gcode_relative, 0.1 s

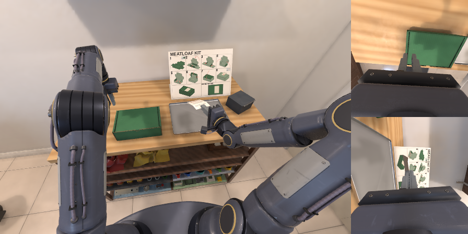R 522 -215 158, 95 25 -17, 16 5 99, 0. L 592 222 182, 3 0 -100, 1 -100 0, 12. Base. Head -8 47. Camera 52 -12 624, 67 -9 -73, -14 -99 0

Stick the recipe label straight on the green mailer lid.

T1 G91 G1 X0.1 Y23.9 Z0.1 A0.0 B0.0 C-0.8 S0.0
T2 G91 G1 X1.5 Y-3.3 Z-0.4
